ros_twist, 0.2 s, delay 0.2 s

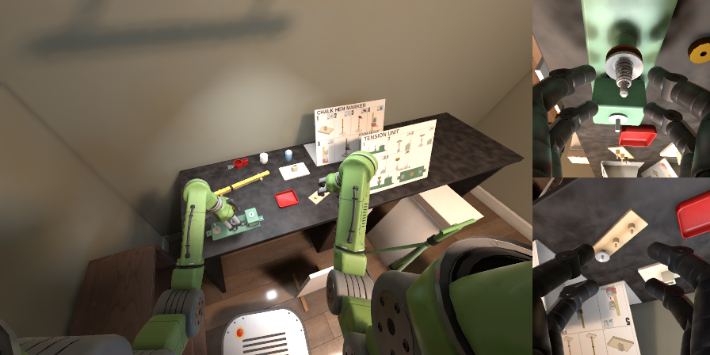R 502 -320 187, 38 -10 -92, 26 96 0, 44, tips 18 -30 147, 18 30 146, -18 30 146, -18 -30 146. L 500 56 68, 9 -39 -92, 97 23 0, 43, tips 18 30 146, 18 -30 146, -18 -30 147, -18 30 146. Base. Head -8 50. Camera 109 -12 781, 64 -9 -77, -14 -99 0

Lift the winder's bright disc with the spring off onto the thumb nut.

right_twist: {linear: {x: 0.000, y: 0.000, z: 0.000}, angular: {x: 0.00, y: 0.00, z: 0.00}}
right_gripper: {position: 0.044}
right_thumb: {thumb_x: 0.000, thumb_y: 0.000, thumb_z: 0.000}
right_index: {index_x: 0.000, index_y: 0.000, index_z: 0.000}
right_middle: {middle_x: 0.000, middle_y: 0.000, middle_z: 0.000}
right_ring: {ring_x: 0.000, ring_y: 0.000, ring_z: 0.000}
left_twist: {linear: {x: 0.000, y: 0.001, z: -0.002}, angular: {x: 0.00, y: 0.00, z: 0.00}}
left_gripper: {position: 0.044}
left_thumb: {thumb_x: 0.000, thumb_y: 0.000, thumb_z: 0.000}
left_index: {index_x: 0.000, index_y: 0.000, index_z: 0.000}
left_middle: {middle_x: 0.000, middle_y: 0.000, middle_z: 0.000}
left_ring: {ring_x: 0.000, ring_y: 0.000, ring_z: 0.000}
cmd_vel: {linear: {x: 0.000, y: 0.000}, angular: {z: 0.00}}
head: {pan: 0.00, tilt: 0.00}
